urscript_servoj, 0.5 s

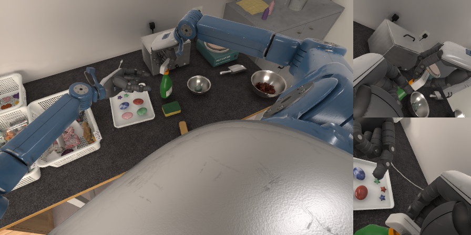R joints 22 67 -28 99 64 -51 -8, 720 -535 241, 7 -13 -99, 90 43 1, 18, tips 22 46 177, 30 87 178, 6 85 178, -18 81 172, -39 83 155. L joints 57 2 -82 62 128 -30 15, 667 -378 270, -59 -78 -22, -80 55 23, 62, tips 22 -10 176, 22 -123 178, 9 -62 105, -14 -57 94, -31 -56 85. Torso joints 506. Camera 113 -54 888, 42 -39 -82, -67 -74 0
servoj([0.3795, 1.1691, -0.4859, 1.7219, 1.1249, -0.8822, -0.1444]) # right
rq_move(221) # right
set_thumb([0.022, 0.046, 0.177]) # right
set_index([0.030, 0.087, 0.178]) # right
set_middle([0.006, 0.085, 0.178]) # right
set_ring([-0.018, 0.081, 0.172]) # right
set_little([-0.039, 0.083, 0.155]) # right
servoj([0.9923, 0.0433, -1.4259, 1.0772, 2.2349, -0.5195, 0.2649]) # left
rq_move(140) # left
set_thumb([0.022, -0.010, 0.176]) # left
set_index([0.022, -0.123, 0.178]) # left
set_middle([0.009, -0.062, 0.105]) # left
set_ring([-0.014, -0.057, 0.094]) # left
set_little([-0.031, -0.056, 0.085]) # left
set_torso([0.506])

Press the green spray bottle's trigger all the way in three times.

servoj([0.3771, 1.1305, -0.4894, 1.6927, 1.0148, -0.8801, -0.0331]) # right
rq_move(249) # right
set_thumb([0.023, 0.074, 0.167]) # right
set_index([0.029, 0.069, 0.172]) # right
set_middle([0.006, 0.078, 0.175]) # right
set_ring([-0.017, 0.077, 0.171]) # right
set_little([-0.039, 0.084, 0.155]) # right
rq_move(139) # left
set_thumb([0.021, -0.010, 0.176]) # left
set_index([0.022, -0.124, 0.178]) # left
set_middle([0.009, -0.062, 0.104]) # left
set_ring([-0.015, -0.057, 0.094]) # left
set_little([-0.030, -0.056, 0.085]) # left
